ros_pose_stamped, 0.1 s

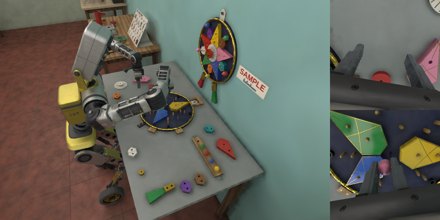R 456 -50 100, -1 0 -100, 97 22 -1, 21. L 351 219 66, -4 0 -100, 14 99 0, 74. Base. Camera 133 -909 900, 25 67 -70, 93 -36 0
right_pose: {position: {x: 0.4562, y: -0.0496, z: 0.0998}, orientation: {x: -0.623, y: -0.782, z: 0.004, w: 0.002}}
right_gripper: {position: 0.0213}
left_pose: {position: {x: 0.3513, y: 0.2192, z: 0.0665}, orientation: {x: -0.073, y: -0.997, z: 0.000, w: 0.020}}
left_gripper: {position: 0.0737}
base: {forward: 0.0000, left: 0.0000, turn_left: 0.000}

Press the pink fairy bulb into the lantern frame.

right_pose: {position: {x: 0.4400, y: 0.0116, z: 0.0907}, orientation: {x: -0.606, y: -0.795, z: 0.000, w: 0.003}}
right_gripper: {position: 0.0135}
left_pose: {position: {x: 0.3684, y: 0.2597, z: 0.0663}, orientation: {x: -0.056, y: -0.998, z: -0.001, w: 0.039}}
base: {forward: -0.0001, left: 0.0000, turn_left: 0.000}
